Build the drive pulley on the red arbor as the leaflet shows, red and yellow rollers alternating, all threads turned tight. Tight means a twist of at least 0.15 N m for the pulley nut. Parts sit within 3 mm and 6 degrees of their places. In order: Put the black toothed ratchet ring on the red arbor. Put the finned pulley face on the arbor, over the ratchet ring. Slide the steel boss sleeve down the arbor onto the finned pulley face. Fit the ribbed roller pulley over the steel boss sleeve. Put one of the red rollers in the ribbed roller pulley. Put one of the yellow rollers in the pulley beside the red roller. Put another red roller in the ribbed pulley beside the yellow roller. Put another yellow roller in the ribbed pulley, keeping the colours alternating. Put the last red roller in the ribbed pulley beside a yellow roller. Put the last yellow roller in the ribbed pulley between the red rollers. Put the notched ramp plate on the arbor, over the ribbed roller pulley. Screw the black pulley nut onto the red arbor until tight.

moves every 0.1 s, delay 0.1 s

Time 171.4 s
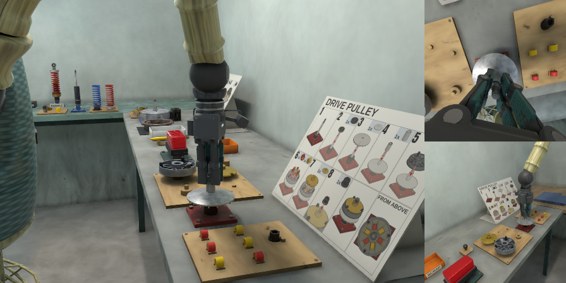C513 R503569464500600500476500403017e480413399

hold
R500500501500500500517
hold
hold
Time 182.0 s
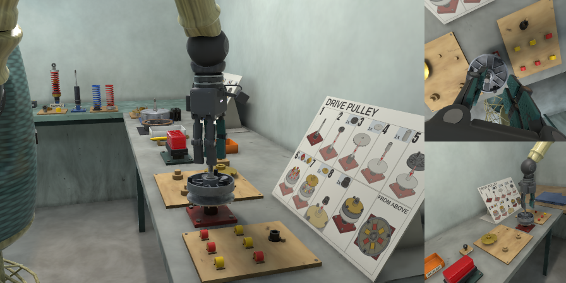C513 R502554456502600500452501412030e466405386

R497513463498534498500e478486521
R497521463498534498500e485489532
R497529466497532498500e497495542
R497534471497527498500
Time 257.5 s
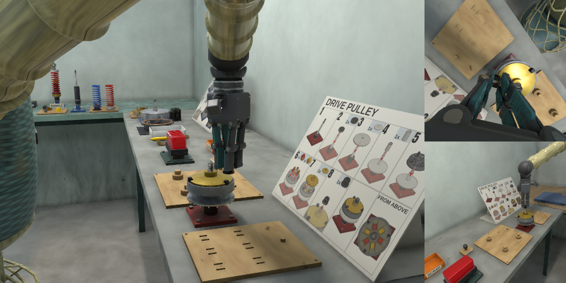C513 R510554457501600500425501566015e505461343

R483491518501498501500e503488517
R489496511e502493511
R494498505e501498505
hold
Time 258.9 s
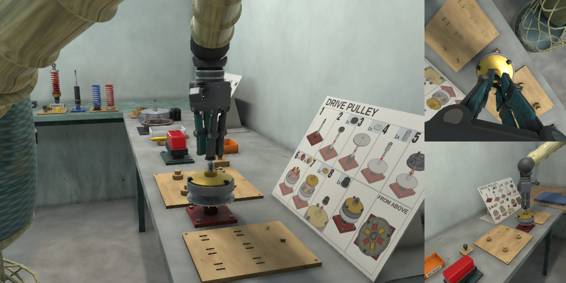C513 R503552464500600501423500564015e506458349

R499508500
R500507500
R500507500
R500507500
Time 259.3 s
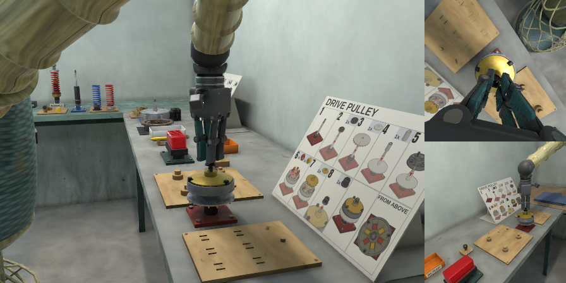C513 R503556464500600501423500564015e507459350

R500506500
R500504500
R500502501
R500502501
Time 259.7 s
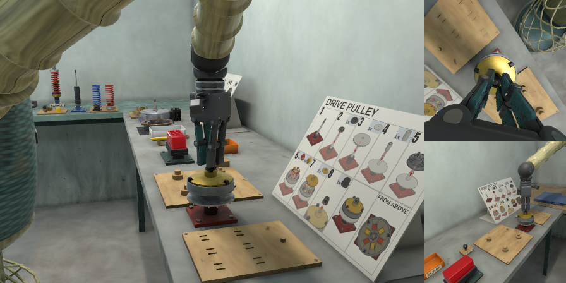C513 R503557464500600501423500564015e508459350

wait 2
R500502501500511500500
R500502501500524500500e499496503
R500502501500537500500
R500502501500547499500e496489506
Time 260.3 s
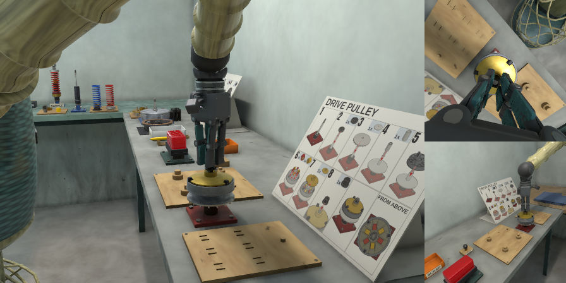C513 R503557464500600500440500580015e507457351

R500502501500551499500
R500502501501552499500
R500501501501553499500e494484507
R500501501500553500500
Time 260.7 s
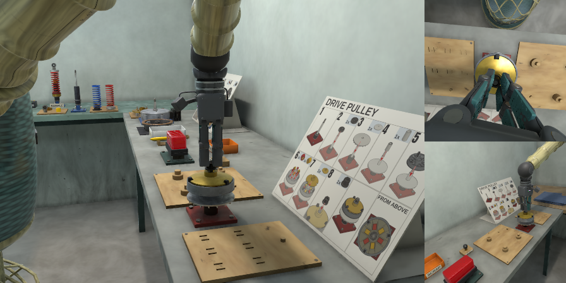C513 R503557464500600500512499599015e504451354

R500501501500553500500
R500501501500554499500e490480511
R500501501500555499500
R500501501501555499500e489478513
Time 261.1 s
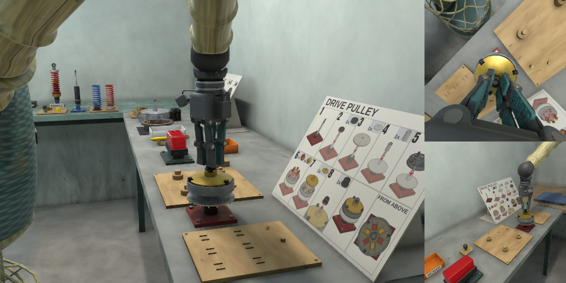C513 R503557464500600500580500560015e500442359

R500500501501555499500
R500500501500555499500e486475517
R500500501500555500500
R500500501500554500500
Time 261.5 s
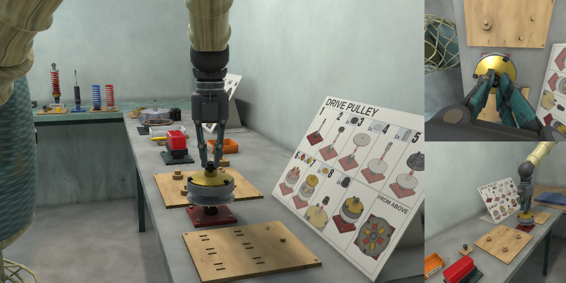C513 R503557464500600500598500481015e494432365

R500500501500554499500e481471525
R500499501500554499500
R500499501500555499500e477470530
R500499501500555499500
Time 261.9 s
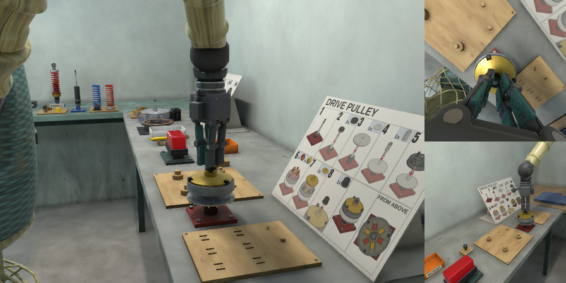C513 R503558464500600501544501410015e485419377

R500499501500554499500
R500499501500554499500e472473539
R500498501500554499500
R500498501500554500500e471478541
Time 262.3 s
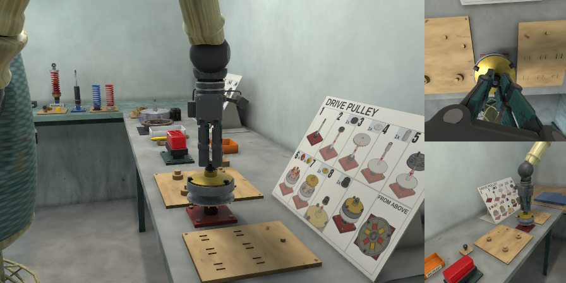C513 R503558464500600501474501404015e473408393

R500498501500547499500e475483536
R500498501499535499500
R500498501500520500500
R500498501500508500500
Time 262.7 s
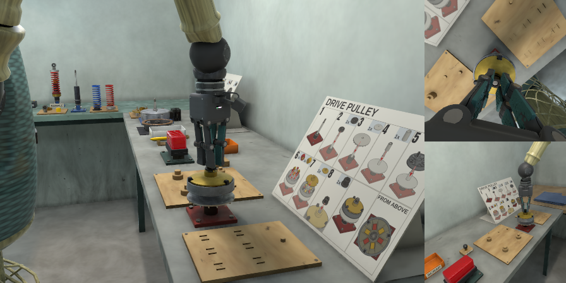C513 R503558464500600500422500437015e465403404

hold
hold
R500498501500499500512
hold
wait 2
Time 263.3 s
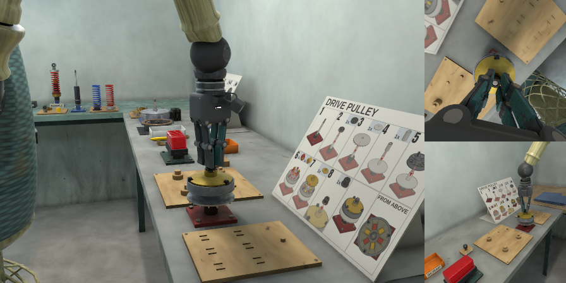C513 R503558464500600500420500440015e465403405

hold
hold
R499500500500496500500
R499500500500485500500
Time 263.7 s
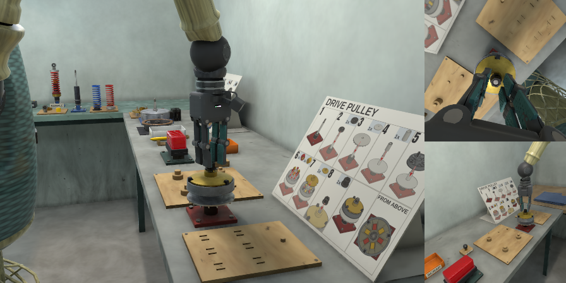C513 R503557464500600500420500439027e465403405

R500500500500472500500e514509477
R501501499500457500500
R501501499500447500500e528521459
R500501500499443500500
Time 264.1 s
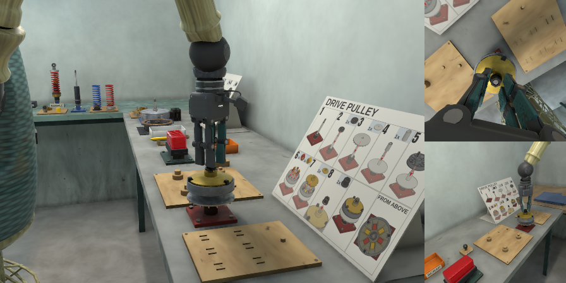C513 R503557464500600500460501408027e473408391

R500501500499443500500e531528458
R500501500499443501500
R500501500500443501500e527531463
R499501500500443501500
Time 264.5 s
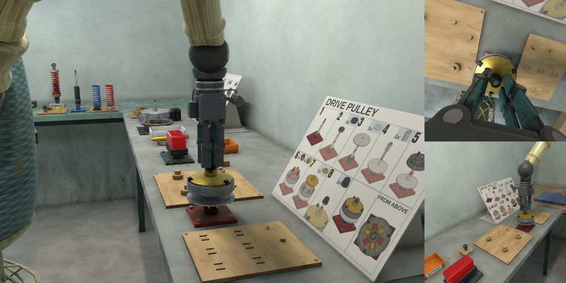C513 R503558464500600500544500410027e486421375

R499500500500443500500e522531471
R500500501500444500500
R500501500500445501500e519529479
R500501501499445501500e518529481
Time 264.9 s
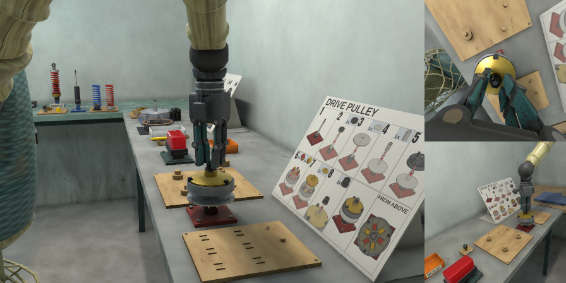C513 R503558464500600501599500485027e495434364

R500501501499445500500
R500500500500447500500e512523486
R499500500500447501500
R499501500500448501500e511521488
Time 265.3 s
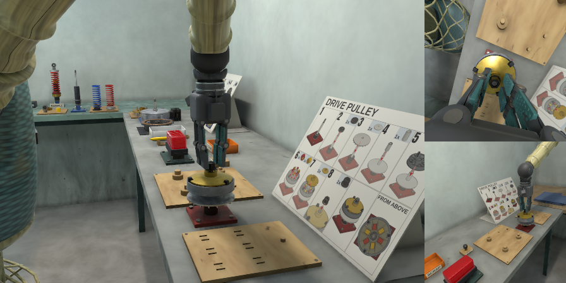C513 R503558464500600500584500554027e501444357

R500501501500448500500
R500500500500448500500e508519491
R500500500500448500500
R500501500500448501500e507518493
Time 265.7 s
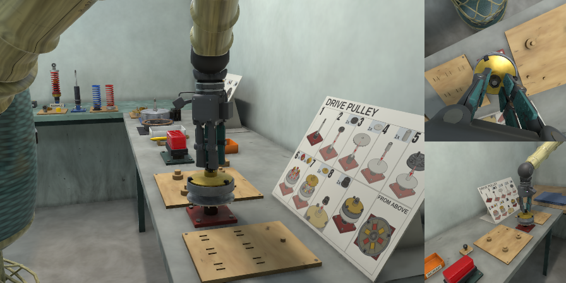C513 R503558464500600500521499598027e505452353

R500500501499447501500e508518494
R499500500499448500500
R499500500500448500500
R499501500500449501500e505514495
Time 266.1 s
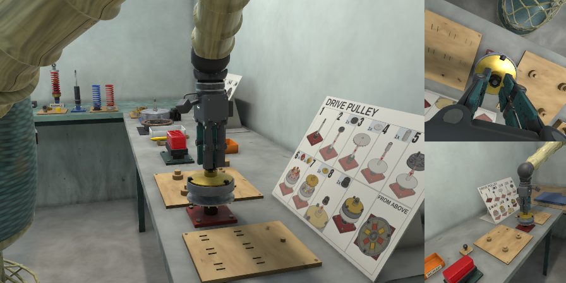C513 R503558464500600500445500583027e507458351

R500500501500458501500
R501501500500469500500
R500500500500483500500
R499500500500494500480
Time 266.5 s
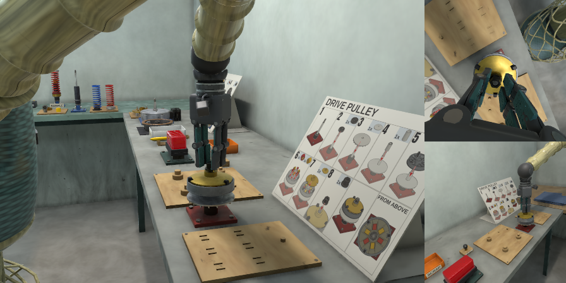C513 R503558464500600500409500541027e509462350

hold
hold
hold
hold
